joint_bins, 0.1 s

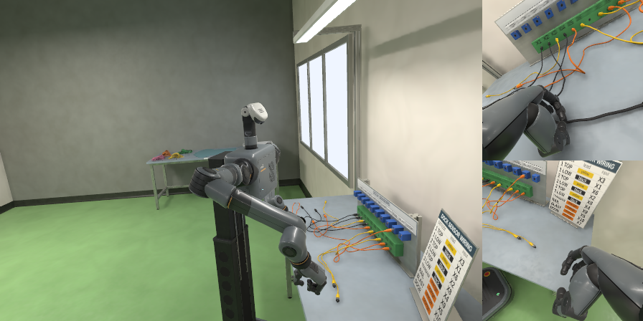R joints 16 104 -39 106 121 -48 -14, 430 -443 193, -38 17 -91, 89 35 -31, 12, tips 18 26 107, 26 66 109, 6 44 75, -13 40 67. L joints -45 76 -51 124 -50 -57 144, 156 301 6, 6 -13 -99, -79 -61 3, 0, tips 18 -37 107, 24 -50 109, 6 -45 64, -14 -42 57. Torso joints 810. Base. Camera 689 -1324 849, -46 86 -22, 89 45 -9

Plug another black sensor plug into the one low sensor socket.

127 130 128 129 130 129 127 33 128 128 128 128 128 128 128 128 128 128 128 128 129 128 128 128 128 129 127 0 128 128 128 128 128 128 128 128 128 128 128 128 128 128 128 128
